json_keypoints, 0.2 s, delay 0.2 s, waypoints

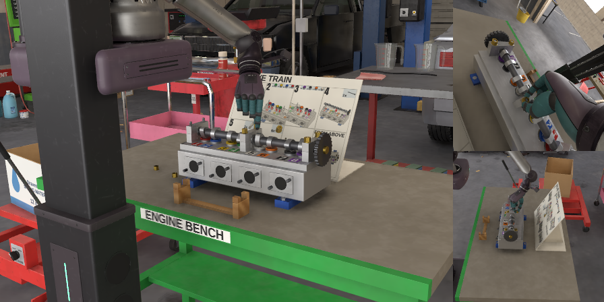R 464 -40 173, 1 -1 -100, -83 -56 0, 2, tips 14 33 124, 16 57 126, 7 45 63, -10 43 55, -22 42 50. Base. Camera -734 -825 499, 77 57 -27, 59 -81 -3
{"arm": {"points": [462.7, -38.3, 292.9, 473.3, -33.6, 172.9, 454.6, -46.1, 172.9], "thumb": [13.9, 33.3, 123.8], "index": [15.8, 56.9, 125.9], "middle": [6.8, 44.6, 63.0], "ring": [-9.8, 43.5, 55.4], "little": [-21.9, 41.9, 50.4]}, "base": [0.0, 0.0, 0.000]}

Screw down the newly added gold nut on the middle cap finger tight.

{"arm": {"points": [465.2, -39.0, 292.2, 474.5, -37.2, 172.1, 454.9, -40.9, 172.2], "thumb": [17.7, 46.5, 119.2], "index": [18.2, 42.5, 120.8], "middle": [6.8, 44.6, 62.9], "ring": [-9.9, 43.7, 55.2], "little": [-21.2, 41.1, 50.8]}, "base": [0.1, 0.0, 0.000]}
